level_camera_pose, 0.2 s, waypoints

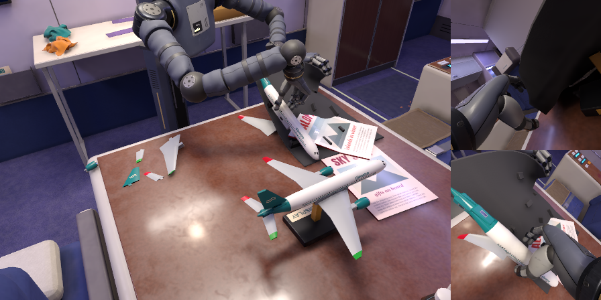R 162 600 975, -38 92 -8, 72 35 60, 58, tips 15 10 125, 24 83 126, 6 83 125, -10 41 66, -21 39 59. L 336 628 1220, 53 70 -47, -53 71 46, 75, tips 15 -2 124, 24 -92 125, 6 -91 125, -10 -40 66, -21 -39 59. Base. Camera 1444, -4 62 78, 100 7 0
R541650494462592492572535560058t500500500i500500500m500500500r500500500l500500500 L584657555553570453447571546075t500500500i500500500m500500500r500500500l500500500 B500500500

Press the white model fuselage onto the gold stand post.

R540651494462592492572535560058 L584657555553571453447571547074i501502500
